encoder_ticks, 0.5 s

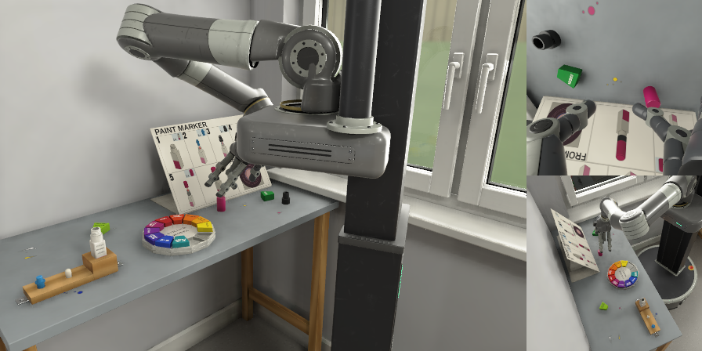R joints -9 80 -60 130 -36 -70 2, 370 -345 98, 25 -22 -94, 43 90 -9, 57, tips 0 -41 175, 30 125 157, 0 39 178, -30 124 157. Torso joints 864. Camera -166 835 541, 35 -88 -31, -93 -37 1
1946,2961,1361,3526,1635,1248,2065,57,0,-41,175,30,125,157,0,39,178,-30,124,157,864

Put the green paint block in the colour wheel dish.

2139,2963,1388,3432,1605,1270,2219,57,0,-41,175,30,125,157,0,39,178,-30,124,157,866
